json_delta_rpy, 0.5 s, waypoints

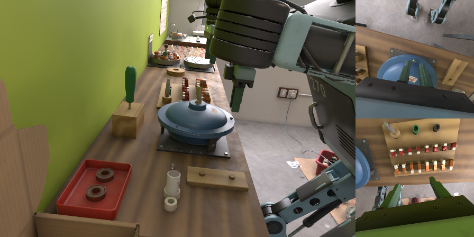R 399 -335 183, 0 0 -100, 16 -99 0, 75. L 335 -32 117, 0 -1 -100, -2 100 -1, 22. Base. Camera 484 689 387, 1 -91 -42, -99 -5 9

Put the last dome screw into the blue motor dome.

{"right": {"position": {"x": 0.0, "y": 0.1, "z": 0.0}, "rotation": {"roll": 0.0, "pitch": 0.0, "yaw": -0.1}}, "left": {"position": {"x": 48.6, "y": 53.3, "z": 32.6}, "rotation": {"roll": -0.2, "pitch": 0.5, "yaw": 42.5}}}
